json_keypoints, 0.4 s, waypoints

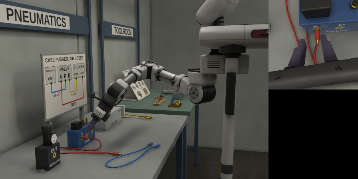R 735 201 98, 58 11 -81, 16 -99 -2, 31. Base. Camera 131 1395 468, 30 -94 -14, -95 -30 -1
{"arm": {"points": [665.8, 188.0, 195.0, 731.0, 226.3, 98.5, 739.2, 176.5, 97.5]}, "base": [0.0, 0.0, 0.000]}

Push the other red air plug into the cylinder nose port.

{"arm": {"points": [668.6, 175.5, 201.9, 720.3, 232.7, 106.6, 743.4, 187.8, 105.5]}}
